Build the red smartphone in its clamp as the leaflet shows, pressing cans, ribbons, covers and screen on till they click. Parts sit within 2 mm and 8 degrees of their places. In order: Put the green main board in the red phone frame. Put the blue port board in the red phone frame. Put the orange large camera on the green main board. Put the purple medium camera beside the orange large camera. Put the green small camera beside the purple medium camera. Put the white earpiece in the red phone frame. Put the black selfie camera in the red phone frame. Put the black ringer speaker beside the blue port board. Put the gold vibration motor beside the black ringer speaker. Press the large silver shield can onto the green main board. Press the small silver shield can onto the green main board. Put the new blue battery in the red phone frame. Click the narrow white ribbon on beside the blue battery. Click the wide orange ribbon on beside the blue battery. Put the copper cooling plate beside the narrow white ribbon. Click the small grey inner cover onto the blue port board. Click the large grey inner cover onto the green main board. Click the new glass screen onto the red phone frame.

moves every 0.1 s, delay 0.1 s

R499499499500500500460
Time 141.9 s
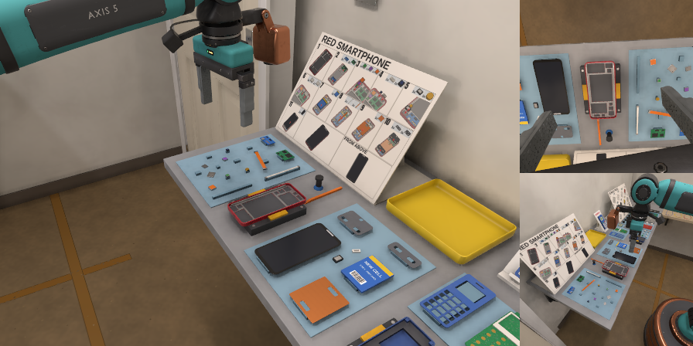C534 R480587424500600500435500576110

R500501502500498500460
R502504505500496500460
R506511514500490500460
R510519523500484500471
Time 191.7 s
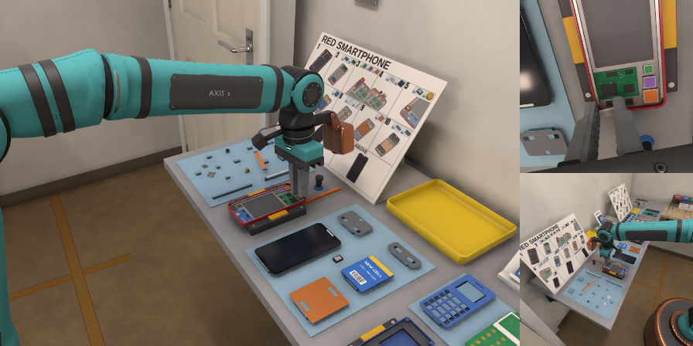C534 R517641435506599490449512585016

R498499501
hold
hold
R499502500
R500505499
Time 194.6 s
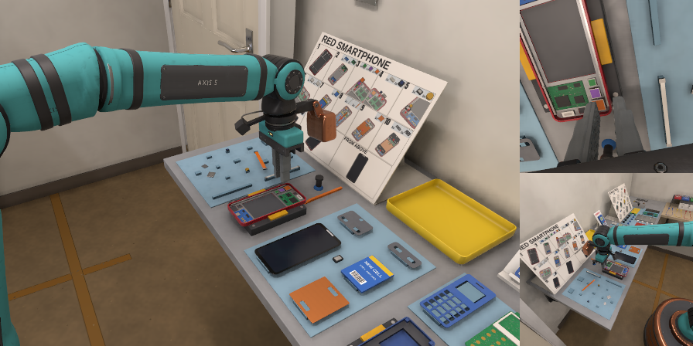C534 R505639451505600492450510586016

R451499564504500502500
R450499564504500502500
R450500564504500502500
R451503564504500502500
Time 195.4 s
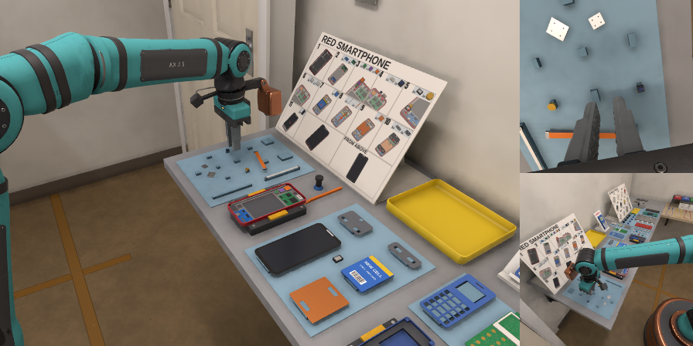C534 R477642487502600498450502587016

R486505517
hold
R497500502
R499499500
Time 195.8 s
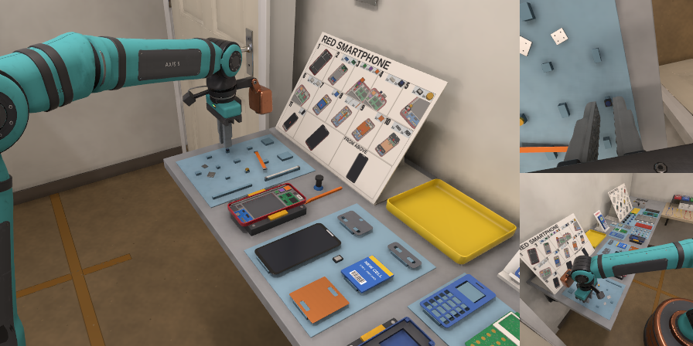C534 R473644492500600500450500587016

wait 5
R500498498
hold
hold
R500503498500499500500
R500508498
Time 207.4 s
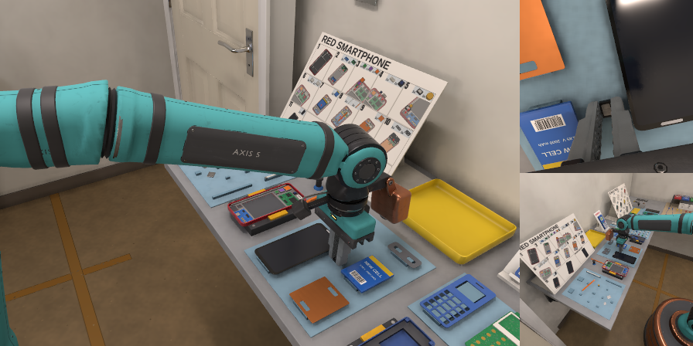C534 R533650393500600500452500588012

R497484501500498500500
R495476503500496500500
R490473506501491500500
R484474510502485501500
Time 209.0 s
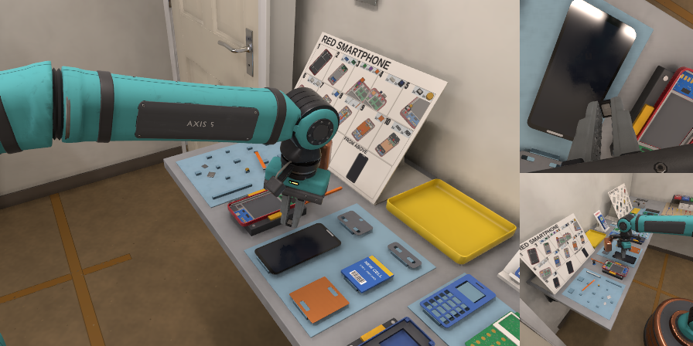C534 R508639409491600503405490528012

R469499520501474504500
R469499520501475504500
R469498520500475504500
R470499520500475504500
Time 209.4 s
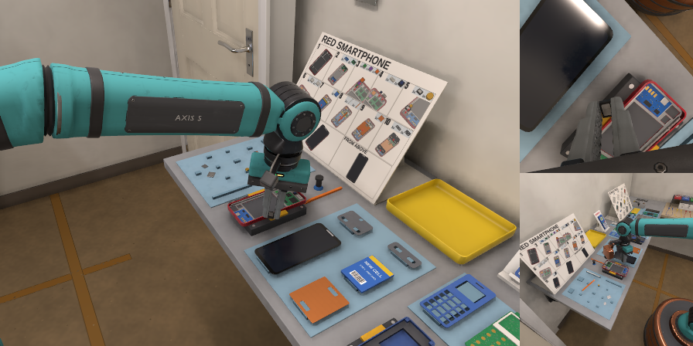C534 R499639415486599500401486502012

R470499520500474504500
R469501520500474504500
R470502519499474503500
R472503518499475503500
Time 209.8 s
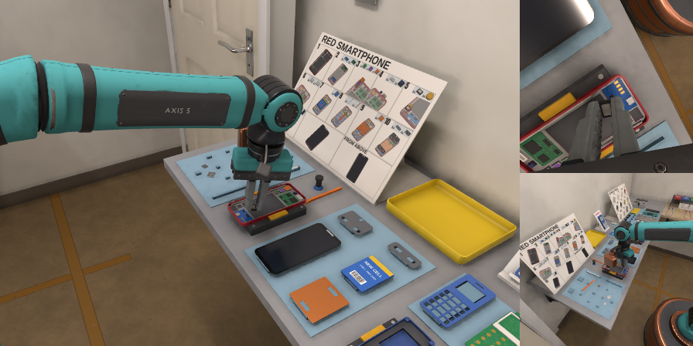C534 R491639421483599496404483478012

R477503515499478503500
R482503511499483503500
R488502507500489502500
R493501503500494501500
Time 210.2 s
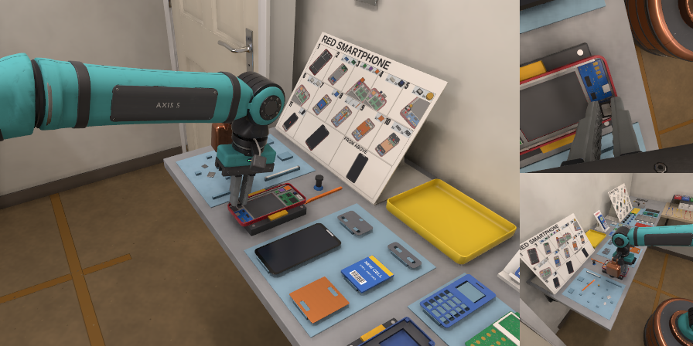C534 R483641426482598490414480454012

hold
R499499500
hold
hold
hold
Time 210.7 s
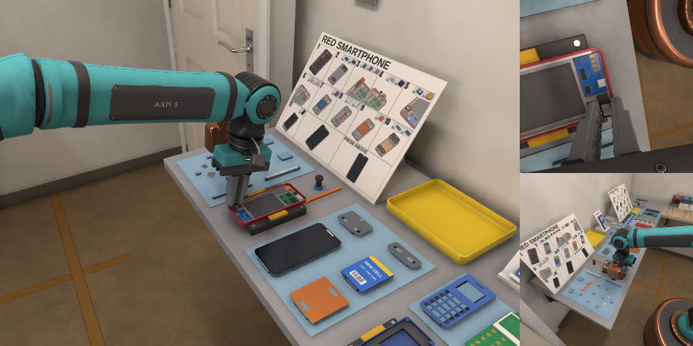C534 R482641426482598490415479451012

R500502499
R500505499
R500508499
R500508499
hold
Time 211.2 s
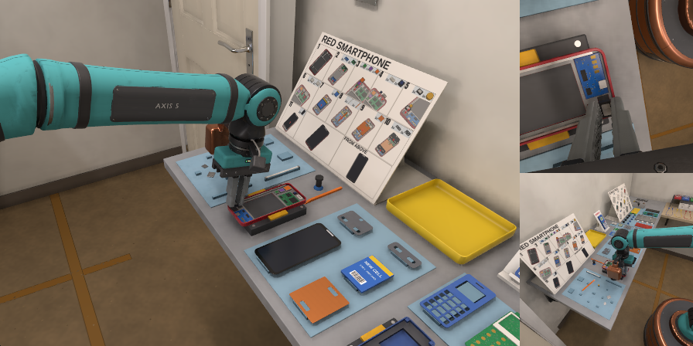C534 R482642426482598490415479451012

R499503499
hold
hold
hold
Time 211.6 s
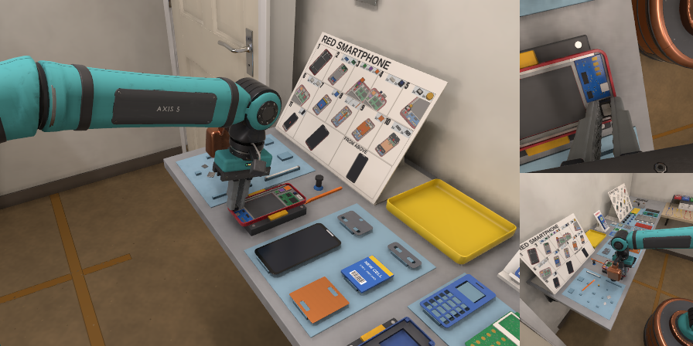C534 R482644426482598490415479451012

R499499500500500500504
hold
hold
hold
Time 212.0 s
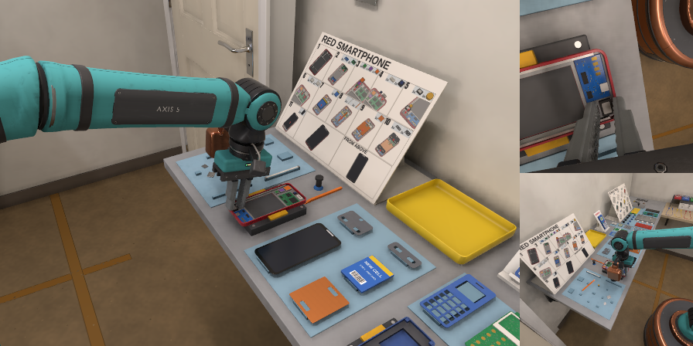C534 R482644426482598490415479451016

R499496499
R500492500
R500488502
R501485507501500499500
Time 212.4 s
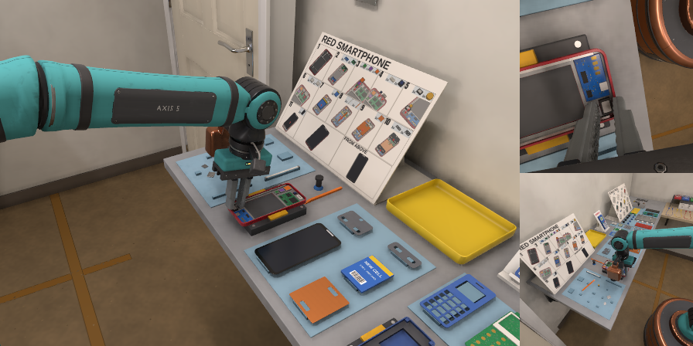C534 R482643426482598490415479451016

R502487518502500497500
R504490531503500495505
R507494546503500494500
R508497559504500493497
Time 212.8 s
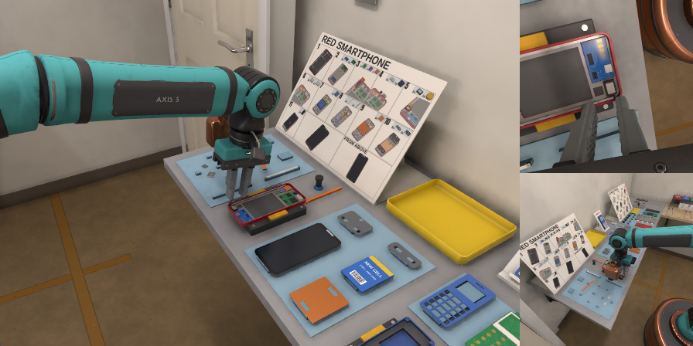C534 R483640432485598491415482451021

R510500566504500492500
R510503570505500491500
R509506567505500492500
R509508561505500492500
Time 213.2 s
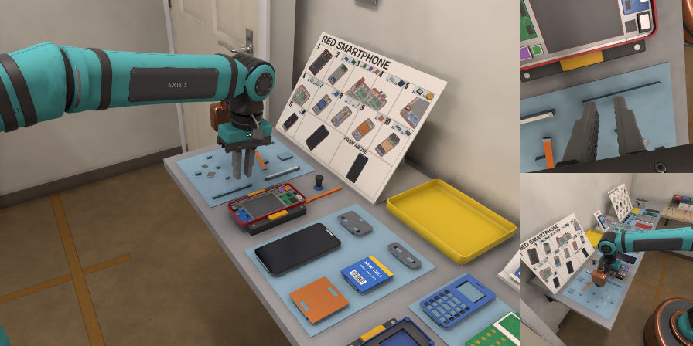C534 R486640452492600495414491450018

R507509548504500494500
R505508534504500495500
R502505519
hold
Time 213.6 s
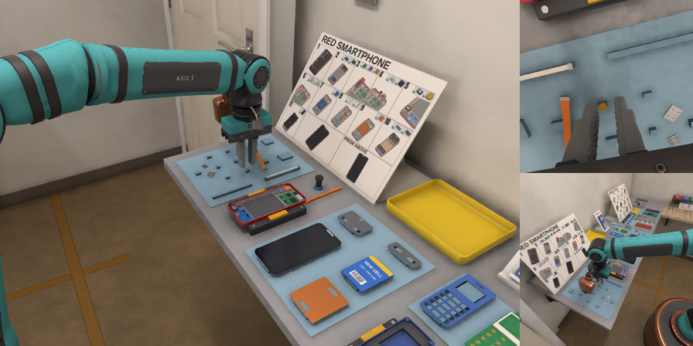C534 R488643467499600499413499450018

hold
hold
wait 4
R500499498
hold
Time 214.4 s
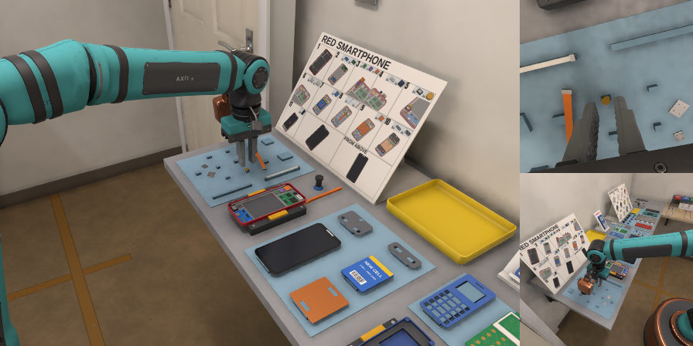C534 R488644468500600500413500450018

hold
R500498499
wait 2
R500503500
R500508500
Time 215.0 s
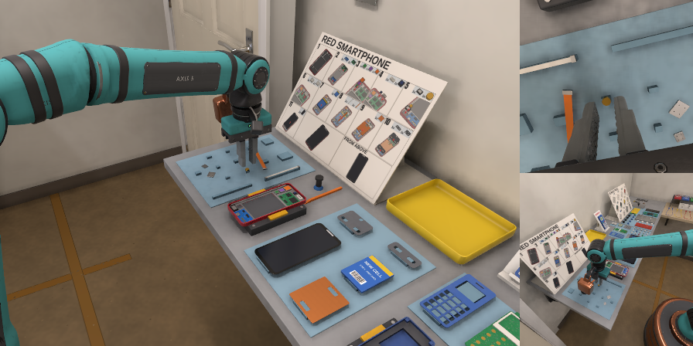C534 R488643468500600500413500450018

R500512500
R500512499
R499509499
R499505499
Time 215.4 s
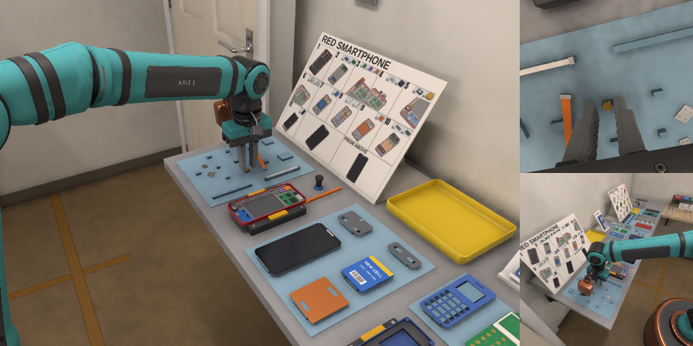C534 R488647468500600500413500450018

hold
hold
hold
R500499499500499499500
hold
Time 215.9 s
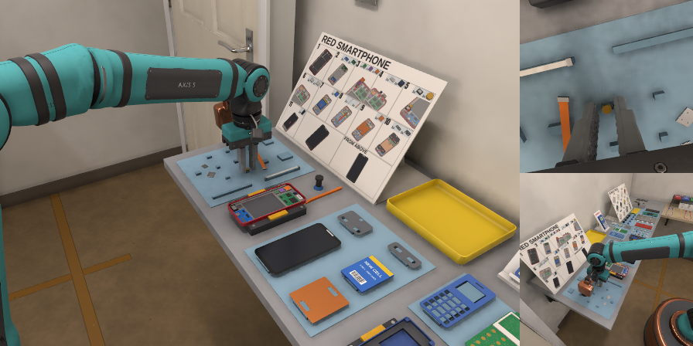C534 R488648468500600500413500450018

hold
R499499499500500500500
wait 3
R500499499500500500491
hold
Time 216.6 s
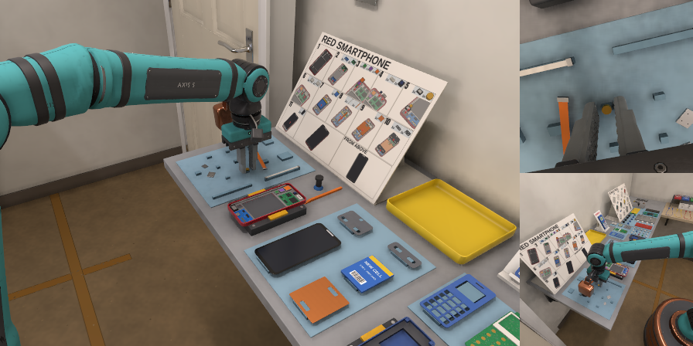C534 R488648468500600500414500450018

hold
hold
R499496500
R499491500
R499485497
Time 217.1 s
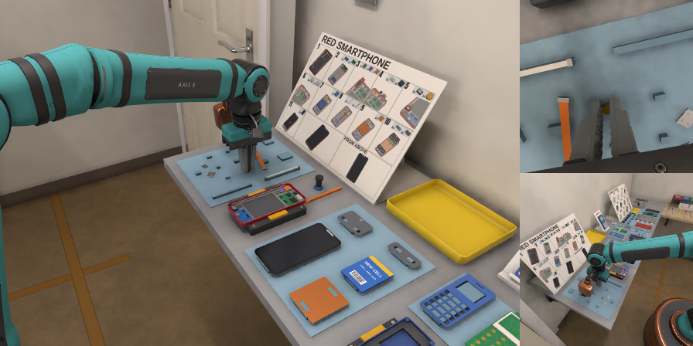C534 R488648468500600500414500450009

R499478491
R498476481499500501500
R497478468498500503500
R495484456498500504500
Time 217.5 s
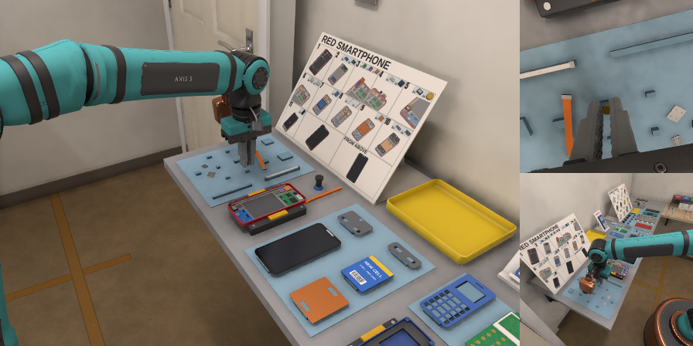C534 R488641464499600499414499450009

R494491446498500504500
R494495440498500504500
R493499437497500504500
R494502438497500505500
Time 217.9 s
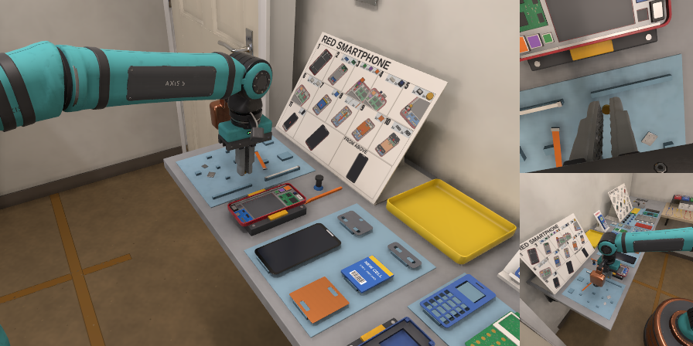C534 R487639447495600497414494450009

R494504441497500505500
R495505450497500504500
R496504462
R497503476498500502500
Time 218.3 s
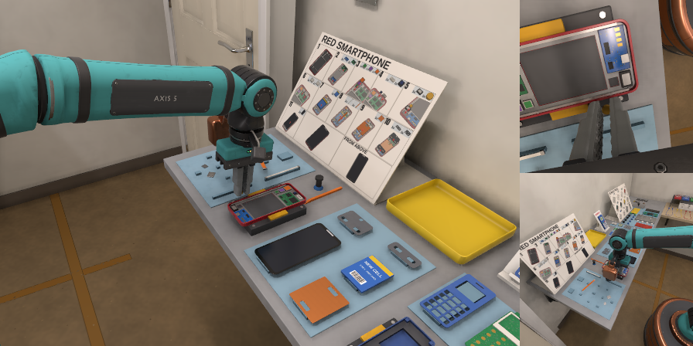C534 R485641432491599495414489450009

R498501487499500501500
hold
hold
hold
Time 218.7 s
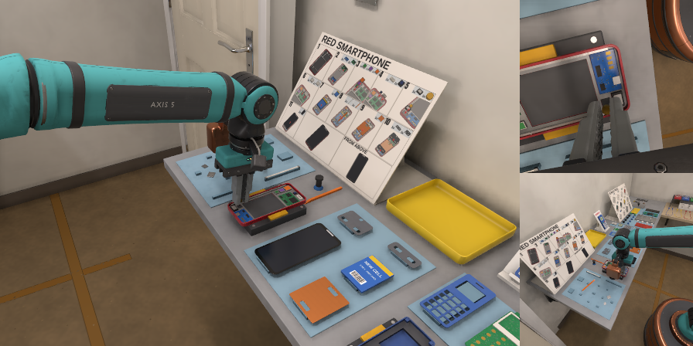C534 R485642428489599494414488450009

hold
R499502500
R499506500
R499508500
R499508499
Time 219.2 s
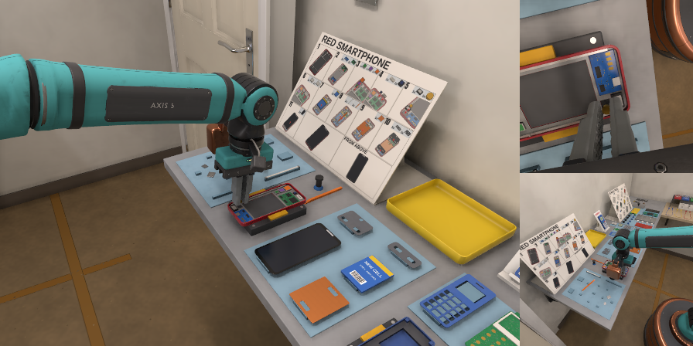C534 R485643428489599494414488450009

R499505499
R499503499
hold
hold
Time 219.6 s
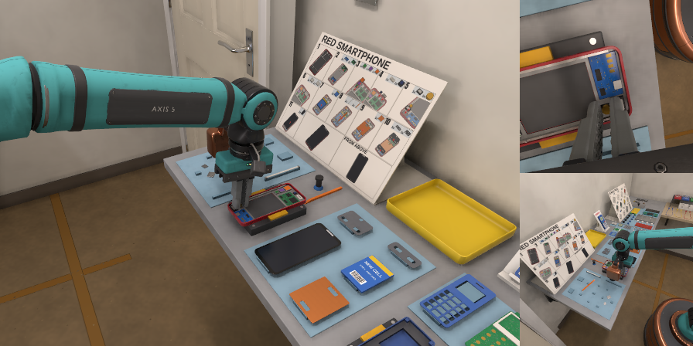C534 R485645428489599494414488450009

hold
hold
R500499500500500500504
hold
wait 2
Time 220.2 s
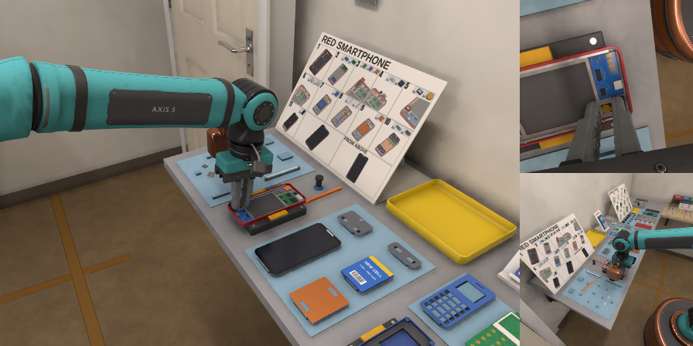C534 R485645428489599494414488450013

R499499499
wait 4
R499495500
R499492500
R498486502500502500500
R496484505500504499500
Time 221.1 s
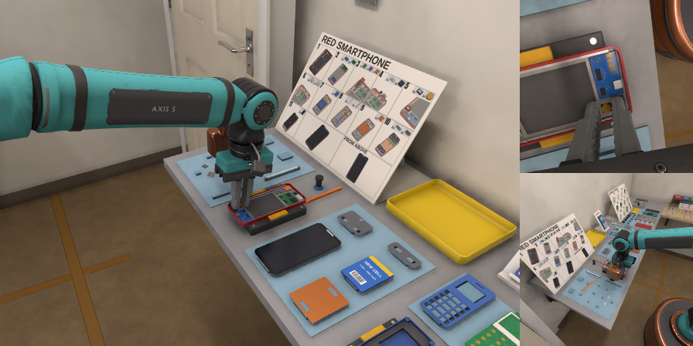C534 R485644428489599494414488450013

R492485514501509498500
R487489523501515497509
R482493535501520497500
R478496543501524497500
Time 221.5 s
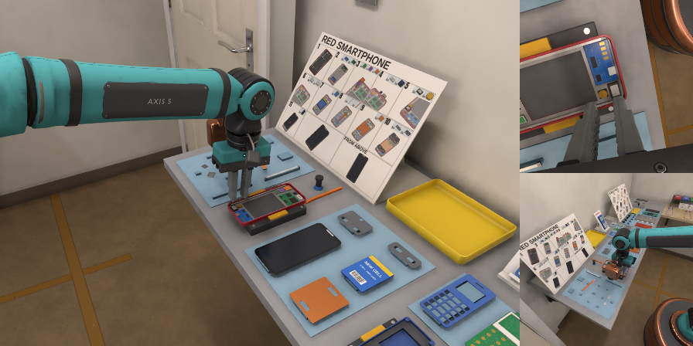C534 R483640432491599495409490459022

R475498548501525496500
R474499550502526496500
R473501551502526495500
R473504550501527495500
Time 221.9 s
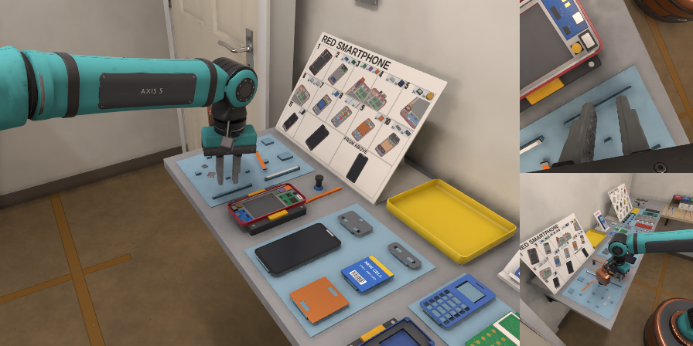C534 R476639445493600498402493480022

R474508548501526496500
R477510543500525496500
R482510534501520497500
R487508524500515498500
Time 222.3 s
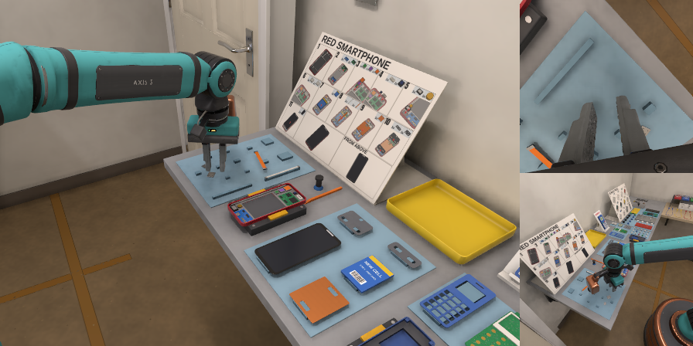C534 R469641459498600499400498508022

R492505513
hold
hold
hold
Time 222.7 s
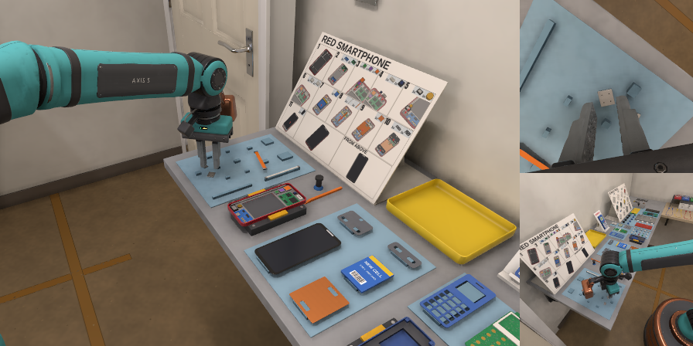C534 R465644466500600499402500521022

hold
R500505499501500499500
R501511499
R501516499
R501516500
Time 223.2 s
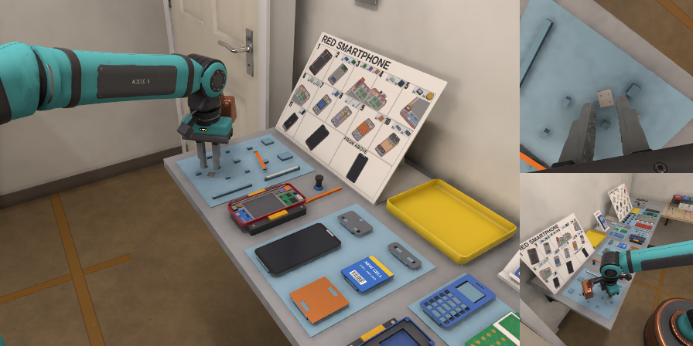C534 R465646466500600500402500521022

R500512500
R500508499
R499504499
hold
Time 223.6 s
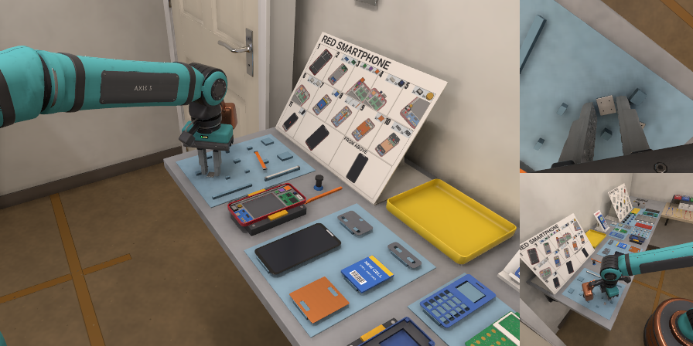C534 R466650466500600500402500521022

hold
hold
R500499499500500500492
hold
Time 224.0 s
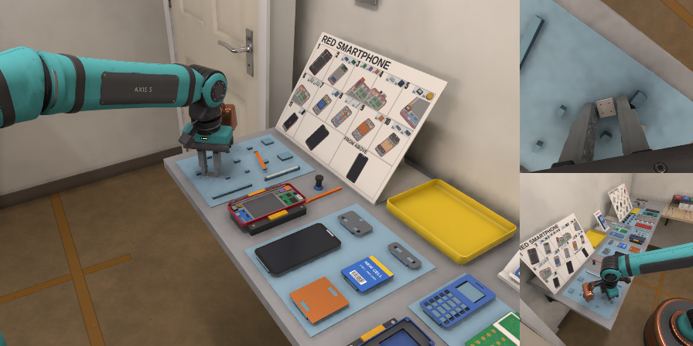C534 R465650466500600500402500521016

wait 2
R500498499
R500494499
R500488499
R504480496500498500500
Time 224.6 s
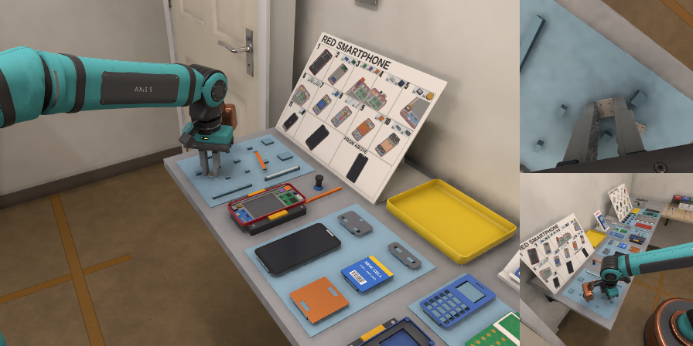C534 R466649466500600500402500521017

R511474491500494500500
R523472483500489500500
R535474475500483500500
R547482467500479500500
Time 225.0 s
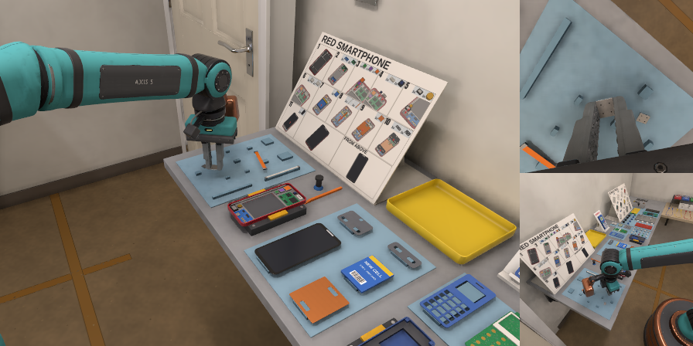C534 R469643463500600500401500515017

R555489461500476500500
R559495458500475500500
R561498456500475500500
R561499456500475500500
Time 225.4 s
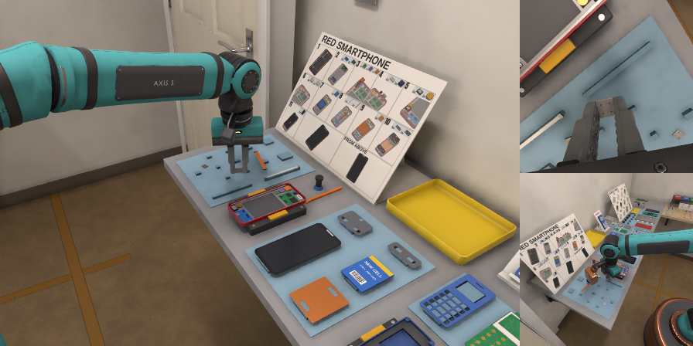C534 R486640452500600501400500490017

R561501456499475500500
R558504459499475499500
R552506463499477499500
R541506471500481499500
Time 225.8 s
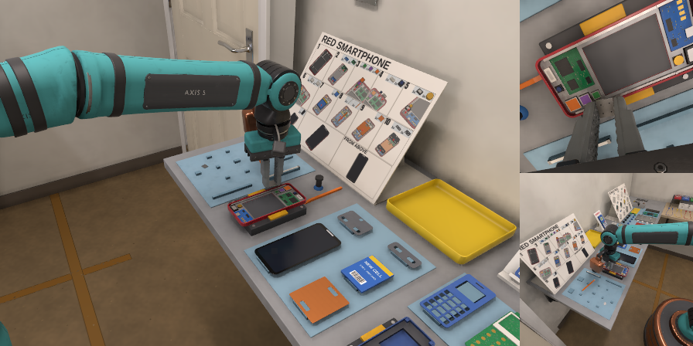C534 R507641439500600500408500461017

R529504479500486499500
R516502488
hold
R502499497499498500500
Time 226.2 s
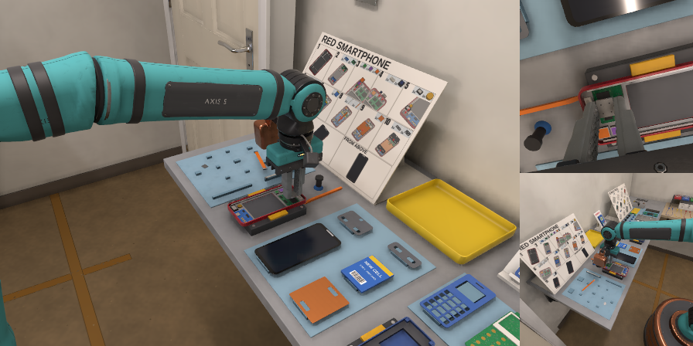C534 R514642433500600501413500451017

R500499499
hold
hold
hold
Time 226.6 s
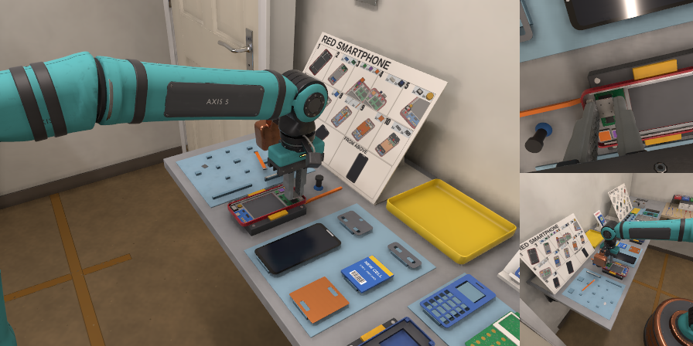C534 R514642433500600500414500450017

hold
hold
R498499501
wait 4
R499502499
R500504499
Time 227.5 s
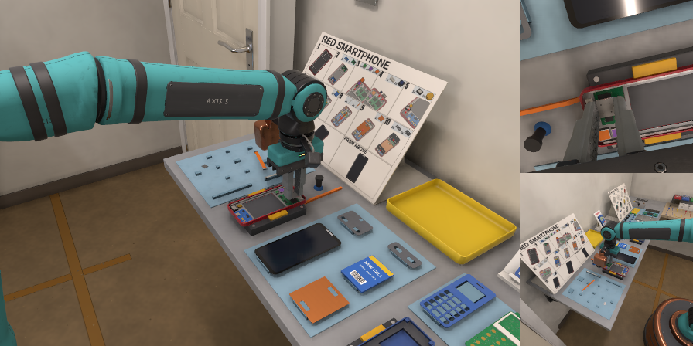C534 R514642434500600500414500450017

R500506499
R500506499
R499504499
R499503499
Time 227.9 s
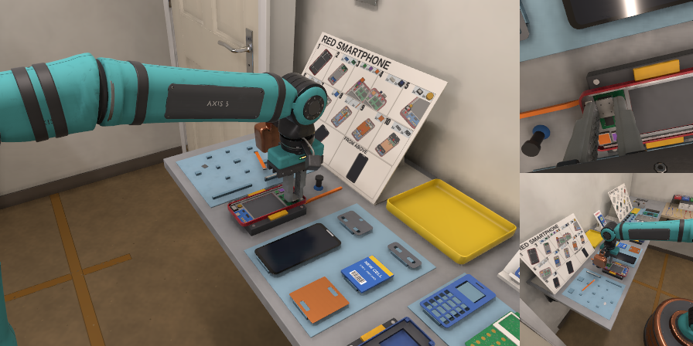C534 R514644433500600500414499450017

hold
hold
hold
R499499500500500500503
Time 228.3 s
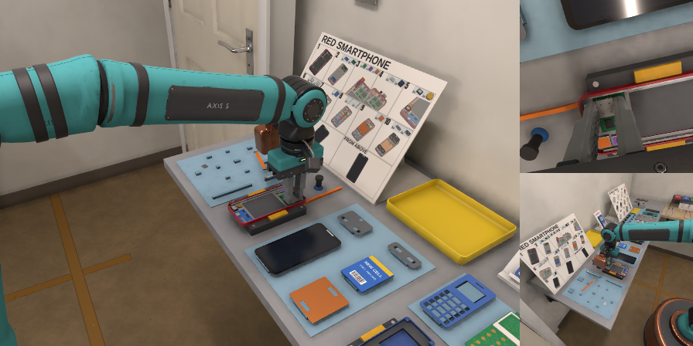C534 R514645433500600500414500450017

hold
hold
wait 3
R499496500
R499494500
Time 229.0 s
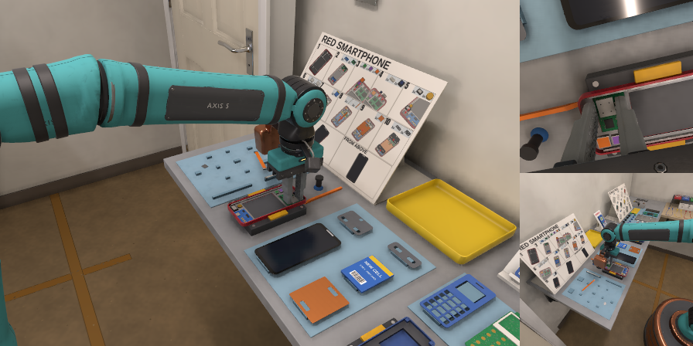C534 R514645433500600500414499450020

hold
hold
R500497500
R500498500500500499480
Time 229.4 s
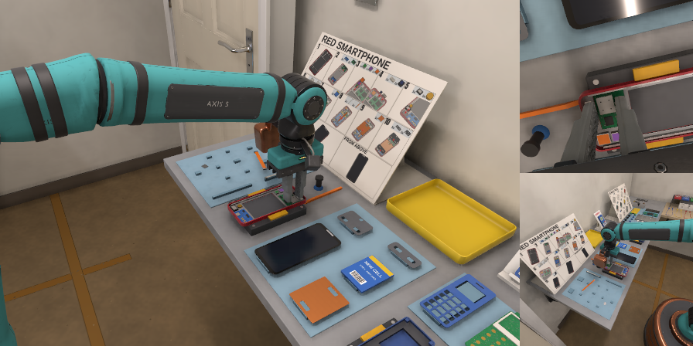C534 R514644433500600500414500450020

hold
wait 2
R499499499
R499501499
R499503499
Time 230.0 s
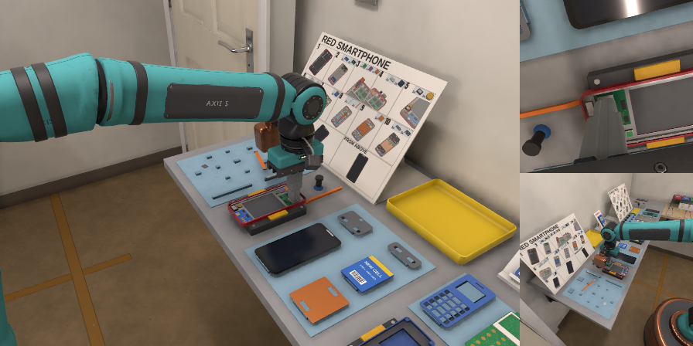C534 R514643433500600500414500450000

R499504499
R499503500
R499502500
hold
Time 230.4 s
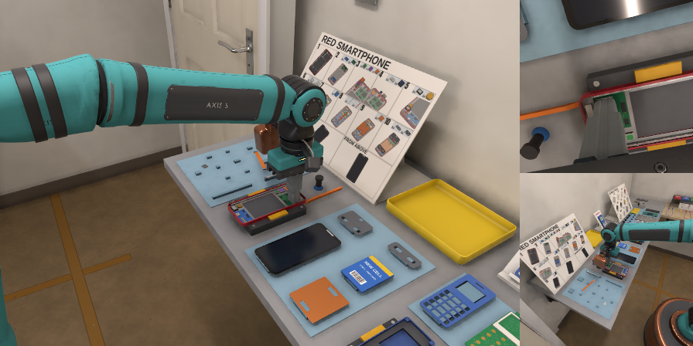C534 R514645433500600500414500450000

hold
R499497500
R498493500
R496487502
R491483505500499500500
R481484514501497500500
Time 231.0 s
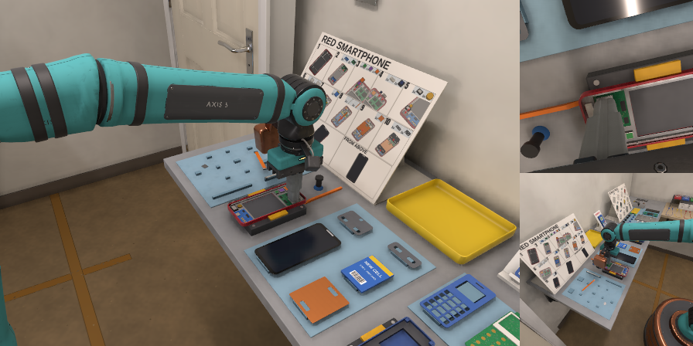C534 R514644433500600500414500450000

R470488523500495500520
R458493533500494500500
R449496540500493500500
R443498544500492500500
